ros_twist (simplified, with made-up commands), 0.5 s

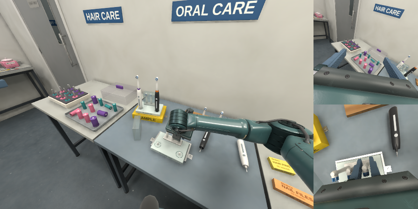R 491 -144 68, 39 -23 -89, -51 -86 0, 22. L 413 464 392, 97 11 -19, 12 -99 4, 110. Base. Head -3 34. Camera 117 -5 521, 82 -4 -57, -5 -100 0

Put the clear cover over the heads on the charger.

right_twist: {linear: {x: 0.006, y: 0.017, z: 0.107}, angular: {x: 0.00, y: 0.02, z: 0.04}}
right_gripper: {position: 0.022}
left_twist: {linear: {x: 0.000, y: 0.000, z: 0.000}, angular: {x: 0.00, y: 0.00, z: 0.00}}
left_gripper: {position: 0.110}
cmd_vel: {linear: {x: 0.000, y: 0.000}, angular: {z: 0.000}}
head: {pan: 0.00, tilt: 0.00}
